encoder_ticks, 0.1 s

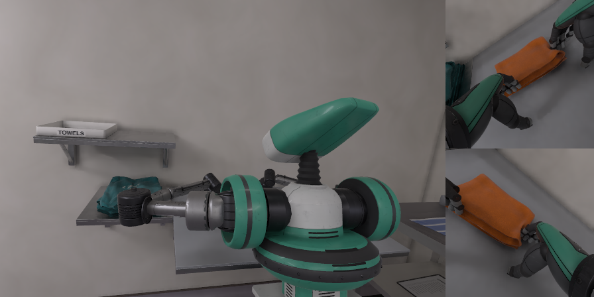R joints 86 33 -76 110 50 -83 72, 528 -11 844, -10 9 -99, 99 6 -9, 75, tips 14 2 124, 21 92 126, 4 92 126, -13 92 122, -27 94 108. L joints 82 70 -73 130 57 -65 65, 484 159 846, -5 -19 -98, -100 7 4, 75, tips 15 -2 124, 21 -92 126, 5 -91 126, -13 -92 122, -28 -94 108. Torso joints 162. Base. Camera -509 410 1354, 95 -24 -19, -22 -97 9
3031,2422,1182,3297,2613,1098,2872,75,14,2,124,21,92,126,4,92,126,-13,92,122,-27,94,108,2977,2839,1218,3531,2695,1306,2784,75,15,-2,124,21,-92,126,5,-91,126,-13,-92,122,-28,-94,108,162,0,0,2048

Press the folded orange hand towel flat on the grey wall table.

3031,2420,1181,3293,2615,1098,2870,76,15,2,124,21,92,126,4,92,125,-13,93,122,-27,94,108,2979,2835,1218,3525,2701,1298,2778,75,15,-2,124,21,-92,126,5,-91,126,-13,-92,121,-28,-94,107,161,0,0,2048
